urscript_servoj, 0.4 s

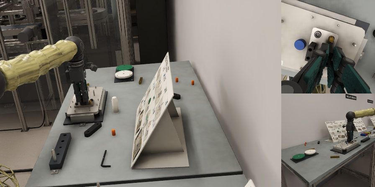R joints 116 74 63 122 -85 -85 74, 594 -399 89, 0 0 -100, -48 -88 0, 10. Torso joints 613. Base. Camera 227 -1653 672, 42 80 -42, 86 -50 -8
servoj([2.0233, 1.2991, 1.0999, 2.1258, -1.4921, -1.4783, 1.2939])
rq_move(233)
set_torso([0.613])
set_base([0.000, 0.000, 0.0000])

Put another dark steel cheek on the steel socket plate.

servoj([2.0202, 1.3027, 1.0962, 2.1258, -1.4975, -1.4700, 1.2908])
rq_move(210)
set_base([0.000, 0.000, -0.0001])
